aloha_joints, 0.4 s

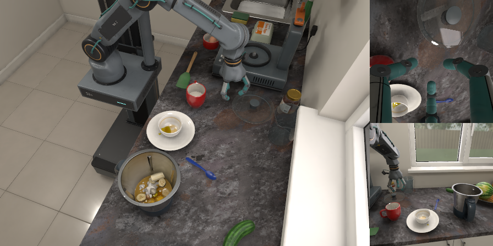R joints -86 37 77 -20 69 27, 100 600 144, 2 13 -99, 76 64 10, 51, tips 0 -36 146, 28 16 145, -28 16 146. Torso joints 539. Camera 828 656 916, -55 -19 -81, -33 94 0
[-1.506, 0.644, 1.337, -0.341, 1.208, 0.472, 0.36, 0.000, -0.036, 0.146, 0.028, 0.016, 0.145, -0.028, 0.016, 0.146, 0.539]

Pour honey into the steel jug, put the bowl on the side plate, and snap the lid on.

[-1.599, 0.842, 1.033, -0.354, 1.275, 0.661, 0.41, 0.000, -0.038, 0.146, 0.032, 0.018, 0.147, -0.032, 0.019, 0.147, 0.539]
